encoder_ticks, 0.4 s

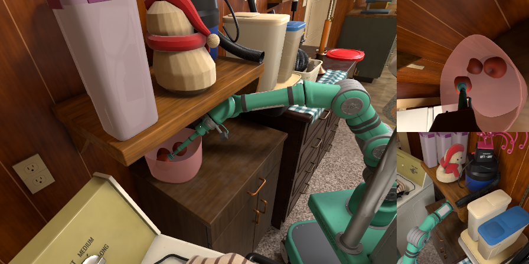R joints -71 24 4 75 32 41 -6, 213 802 76, -14 79 -59, 58 -42 -70, 0. Torso joints 237. Camera -486 692 668, 82 -2 -57, -8 -99 -8
1242,2326,2093,2897,2413,2511,1982,0,237

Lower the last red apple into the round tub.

1236,2351,2082,2875,2337,2546,2029,0,237
